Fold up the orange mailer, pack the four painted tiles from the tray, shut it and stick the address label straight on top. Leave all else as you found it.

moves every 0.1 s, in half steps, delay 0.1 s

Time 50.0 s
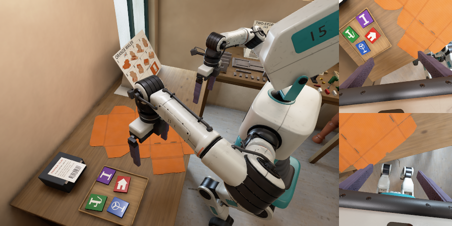C545 R550639425500600500562500579128e607583473 L493636342500600500561500579128e546581290

hold
R500496500 L500496500
R500484500e500484500 L500484500e500484500
R500468500e500466500 L500468500e500466500
R500454500e500456500 L500454500e500456500
R500448500e500454498 L500448500e500454502
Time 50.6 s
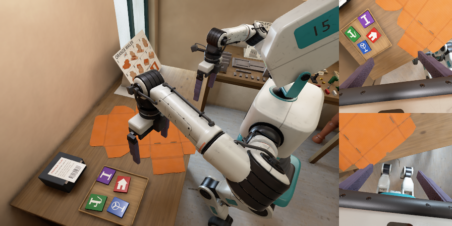C545 R550633425500600500562500579128e607579473 L493631342500600500561500579128e546577290

R500450500e500456498 L500452500e500456502
R500456500e500458500 L500458500e500458502
R500460500e500460500 L500460500e500458500
R500460500e500460500 L500460500e500460500
R500462500e500460500 L500460500e500460500
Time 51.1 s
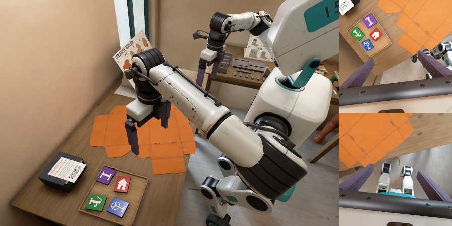C545 R550620425500600500561500579128e607567472 L493618342500600500561500579128e546565291

R500466500e500462502 L500466500e500462498
R500478500e500468504 L500478500e498470496
hold
hold
hold
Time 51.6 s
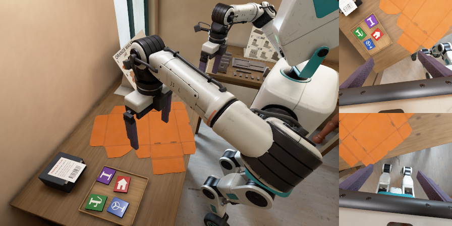C545 R550614425500600500562500579128e607558473 L493612342500600500561500579128e546556290

hold
hold
hold
hold
L498502498500504500500
L496504496500506502500
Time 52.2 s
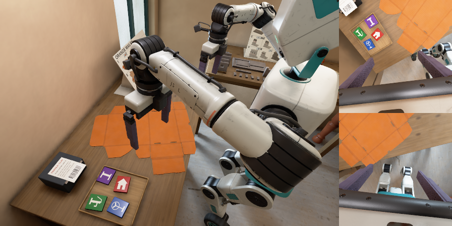C545 R550614425500600500562500579128e607558473 L493611342500600500562500579128e546556290

L494508496500508502500
L494510496500512502500e502504494
L492512494502516504500e504504492
L490512492502520504500e502508490
L488516492500522504500e500512490
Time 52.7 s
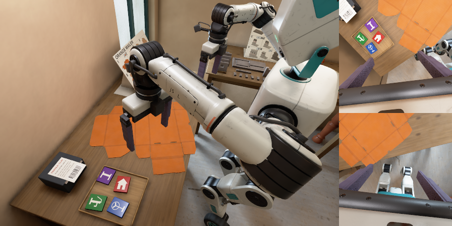C545 R550614425500600500562500579128e607558473 L491614340497600501571501571128e546558288

L486518492500524506500e500514490
L486520492500528506500e500516488
L484522490500532506500e498518488
L482526492500534508500e498520486
L482528494500536508500e500520486
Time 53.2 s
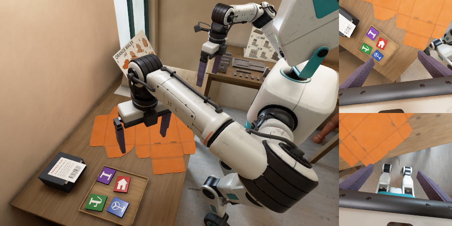C545 R550614425500600500562500579128e607558473 L487620338492600503587505549128e546562285

L482528494498540508500e498522486
L480530496498544510500e498526486
L480532500498546512500e498526486
L480534502496550512500e496528486
L480536504496554512500e494532486
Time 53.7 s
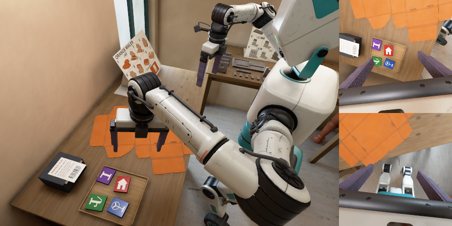C545 R550614425500600500562500579128e607558473 L481628337485599506599515509128e545569281

L482538508496556514500e494532488
L480536514494560516500
L480536520492562516500
L481538530494566518500
L477538545497568522500
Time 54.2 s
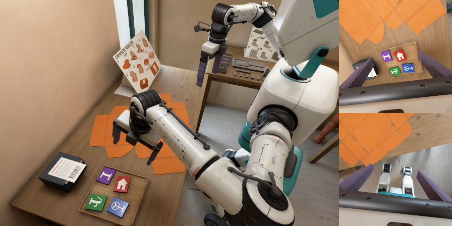C545 R550614425500600500562500579128e607558473 L476639342476596512584527453128e543578278

L470536569503570528500e482552496
L462534609517572536500e474572501
L457520647533564541500e468578509
L460496669545550541500e462574521
L470474675551538537500e461572529
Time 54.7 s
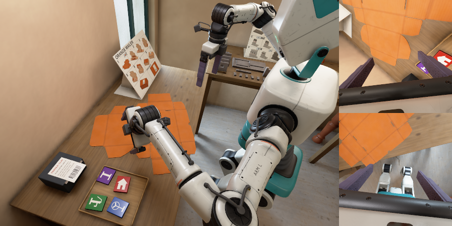C545 R550614425500600500562500579128e607558473 L465646376463577551522561424128e534600280

L480460673551532539500e459566537
L492462662543528545500e461560545
L507474638531524545500e465550547
L518482602521520542500e477534535
L518470572517516544500e485516524
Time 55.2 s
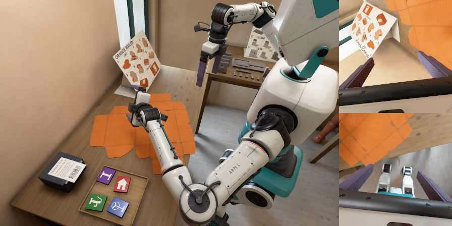C545 R550614425500600500562500579128e607558473 L465639414459541581479582447128e525614290

L513444552517514548500e490506514
L511408536517516554500e496494502
L514380520517518560500e500484496
L528368507517522564500e504476490
L546376501513526564500e508472488
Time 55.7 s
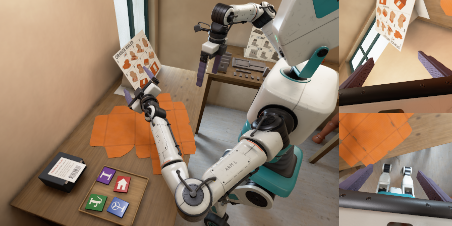C545 R550614425500600500562500579128e607558473 L469616425462506592432566468128e523614293

L560394497509528564500e508470484
L580412494502534566500e510474486
L582446488493532560500
L580482486487530556500
L578506484481530554500
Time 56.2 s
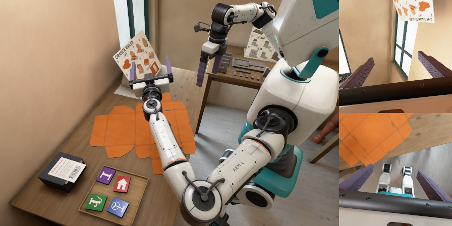C545 R550614425500600500562500579128e607558473 L488593423492490599401515494128e525607289

L574532484473530553500
L568554486469530555500
L562574491467532557500
L556588493463536559500e482494516
Re500496500 L548598493463538563500e479488524
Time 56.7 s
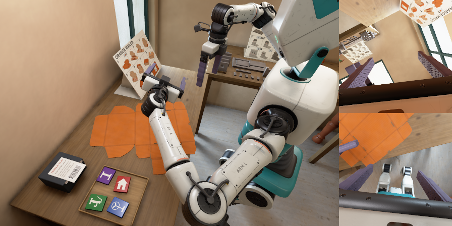C545 R550614425500600500562500579128e607558473 L508607419520521596410466526128e527604287

L536602487463540563500e475490529
Re500500498 L520600480461540563500e475488533
L501594472461536561500e479482532
L485582464461534559500e481482528
L469570459461530555500e481480532
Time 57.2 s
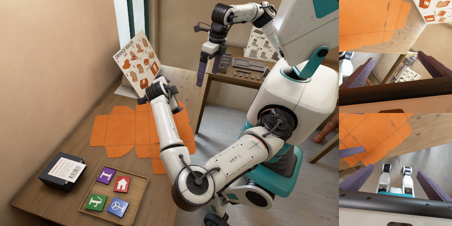C545 R550614425500600500562500579128e607558473 L513634414524567570458442570128e521601295

L455558455461526553500e483476532
L447544453461524549500e485478528
L443530453463522547500e487478528
L439518453465518545500e491474524
L437506453467514541500e493476522
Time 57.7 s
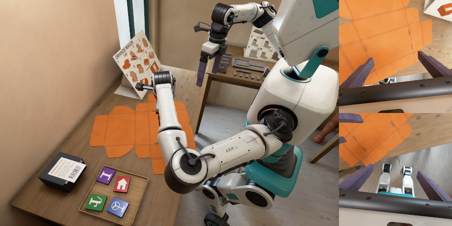C545 R550614425500600500562500579128e607558473 L498647400495594534506466594128e516594304

L439496455469512537500e494478518
L441488459471510535500e494478520
L445482463473508531500e496478516
L451478467477506527500e498480512
L457476471479504524500e498484510
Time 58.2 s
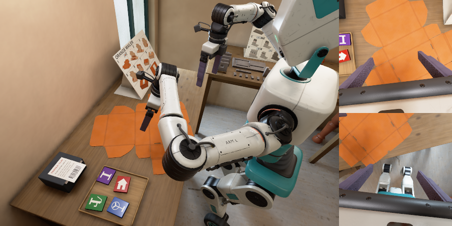C545 R550614425500600500562500579128e607558473 L483644389469594512520494598128e515589307

L465478475483502522500e498488510
L472480481484502518500e500484508
L476482485486502514500e500486506
L482484486490500510500
L488490490494500506500
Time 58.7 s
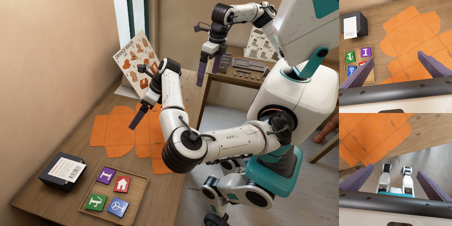C545 R550614425500600500562500579128e607558473 L474638383453588498522514597128e515584310

L494494496
L498498500500500502500
hold
hold
hold
B498500506
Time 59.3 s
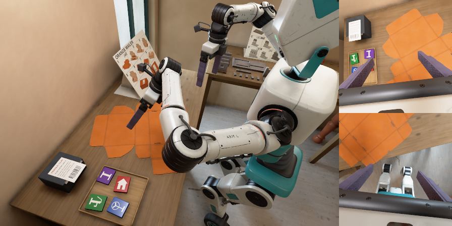C545 R550614425500600500562500579128e607558473 L473637383451587497522515596128e515584310

B495500518
L502500496 B491500534
B487499549
R500500496 L500498496500500500500 B483499559
B481499565
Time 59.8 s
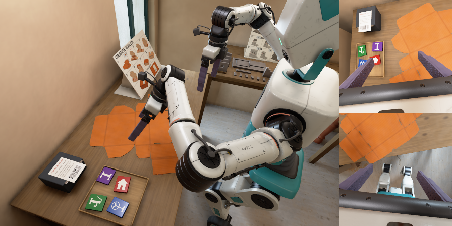C545 R549614415500600500554500584128e602558468 L477638365452587493512515598128e525584297

L502500498 B481499566
B483499564
B485499557
B487499546
L498500502 B491500532
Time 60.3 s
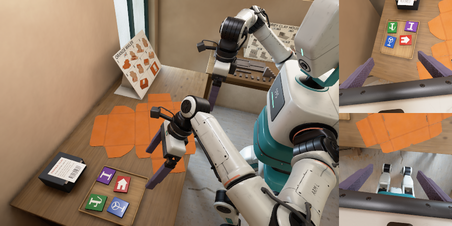C545 R552614387500600500530500595128e588558450 L495637319455587480486515598128e562585265

B496500516
R498500504 L496500504
R498500504
hold
hold
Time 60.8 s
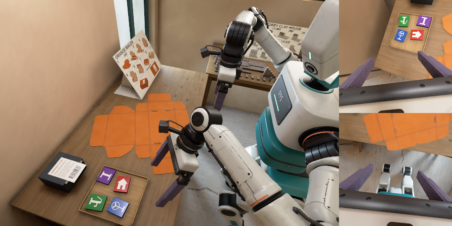C545 R553614383500600500526500597128e587558449 L499637313456587478482515597128e566584263

hold
hold
R471506533502496504460 L493508544500500500460
R443512563504494508460 L486518588500500500460
R432516578502492510460 L482528604500500500460
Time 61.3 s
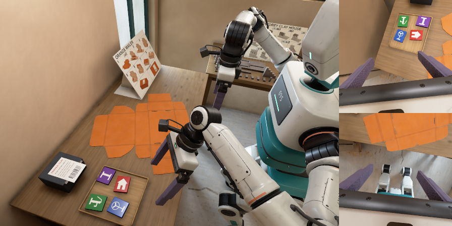C545 R550614385498600501524500597128e587559450 L499638317456587478482515597128e563583265

R432516574504492510500 L482532600
R434516570506492512500 L482538594500502500460
R434516572504492512460e505512530 L480548590500502500460
R434518574504492510460 L478560583502502502460e466514575
R436520571504492510460 L478570573502502502460
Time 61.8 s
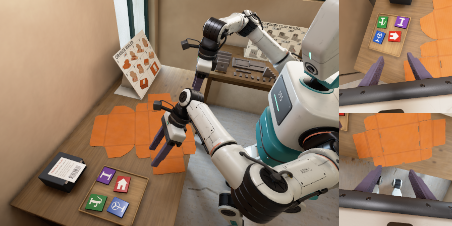C545 R532619406489599503517499599072e587564460 L493648344457587477482516597058e548583289

R436522567504494512460 L475582555502502500462
R436524569504494512468 L475588539
R434526570504492510500 L480572518
R436528567504492510500 L488548504
R436530567504492512500 L494522498
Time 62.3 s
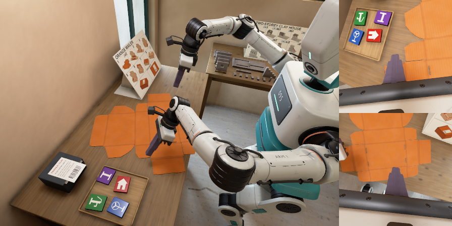C545 R513626426480598506510496599000e586570467 L487669358457587478483516597000e542592304

R437534565506492512500 L500506500
R437538565506492512500
R437540563504492512500
R439544561504492510500
R439550559504494510500
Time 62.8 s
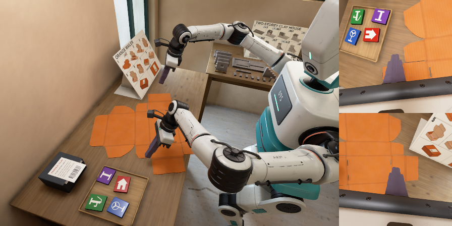C545 R494637446469595508502492600000e584581470 L487672358456587479483515597000e542594304

R441556553504494512500
R445562549504492512500
R449568545504492512500
R453574537504492512500
R459582527504492512500
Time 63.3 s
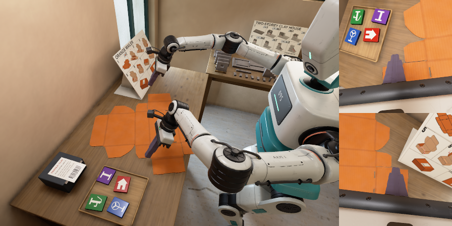C545 R480652460460591509496488599000e581591469 L487672358456587479483515597000e542594304

R466584517504492510500
R478568508502494508500
R490544500502496506500
R496522498
R498506498500500502500
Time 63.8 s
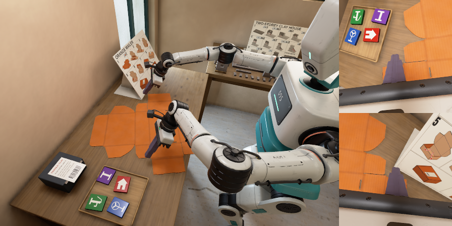C545 R473671464453588509491485598000e579603467 L487672358456587479483515597000e542594304

hold
hold
R502536492500500504500 L496538502
R504570484500500508500 L494572504498500502500
R504566488 L496564506
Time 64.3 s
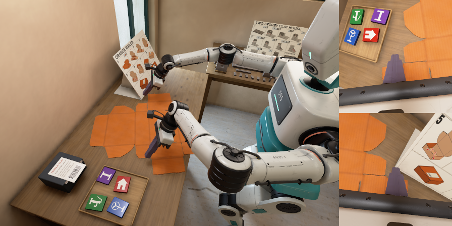C545 R473675463451587509491484598000e579605468 L486675358456587479483515597000e542595305

R508534494500502502500e504504504 L502534504500502500500
R536512493500508500500 L510514500500508500500
R566506491500512498500 L520508500500514500500
R582508492498516496500 L528508497500516498500
R584508492498516496500 L532510497500516496500
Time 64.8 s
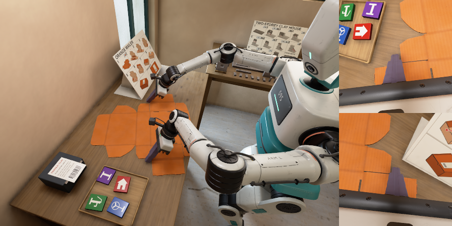C545 R482684460449585513498484599000e584602478 L487684359453586481490515598000e542599304

R584510492500516494500 L530510497500516496500
R582510490500516494500 L528510497500516496500
R584512490498516494500 L530510497498516496500
R586512492498516494500 L530510497498518496500
R586512492498516494500 L530510497500518496500
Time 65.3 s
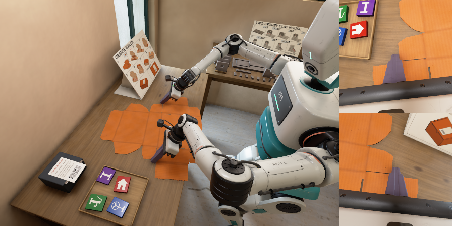C545 R501683458451585519512485598000e591597485 L493684358451586488503516599000e543598299

R584512492500518494500 L530510497500516496500
R584512492500518492500 L530510497498516496500
R582512492498516492500 L528510497498516496500
R566512494498512492500 L524510497498512494500
R546508499500508494500 L518504498498508494500
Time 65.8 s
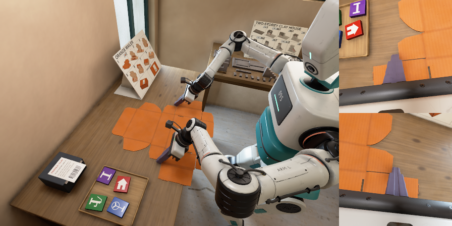C545 R523683456455586525527486595000e597596491 L500684358449586496519516597000e545598292

R522484507 L506482494
R506460508500502494540 L500456492504500494500
R499450472496500492540 L532444497522488480500
R504464430492500490540 L574454502537476461500
R506480410492500488540e457482455 L594466506545472453500e538496427
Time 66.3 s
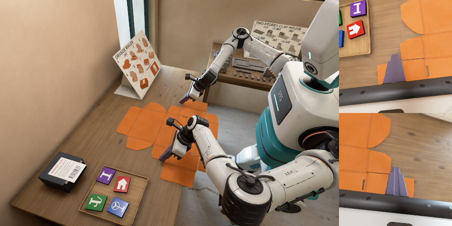C545 R528676451461589524529487595001e597591490 L507675357460592504517503599000e550594282

R504492406490500488540 L600472510547472451500
R502500406490500488540 L604480512547472451500
R502508406490498488540 L606486512547472451500
R498512408490498490540 L606494514547472451500
R496516408490500490523 L604498516547472451500
